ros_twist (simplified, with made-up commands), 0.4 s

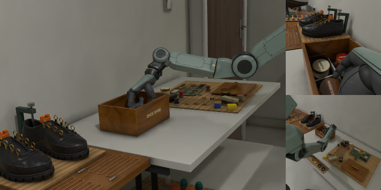R 735 345 53, -31 35 -89, 74 67 1, 36, tips 19 18 149, 19 94 150, 8 52 85, -13 48 75. Base. Camera 85 1625 481, 44 -87 -24, -90 -44 -5

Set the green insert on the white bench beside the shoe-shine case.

twist: {linear: {x: 0.006, y: -0.002, z: 0.074}, angular: {x: 0.00, y: 0.00, z: 0.00}}
gripper: {position: 0.036}
thumb: {thumb_x: 0.000, thumb_y: 0.000, thumb_z: 0.000}
index: {index_x: 0.000, index_y: 0.000, index_z: 0.000}
middle: {middle_x: 0.000, middle_y: 0.002, middle_z: 0.007}
ring: {ring_x: 0.000, ring_y: 0.001, ring_z: 0.003}
cmd_vel: {linear: {x: 0.000, y: 0.000}, angular: {z: 0.000}}
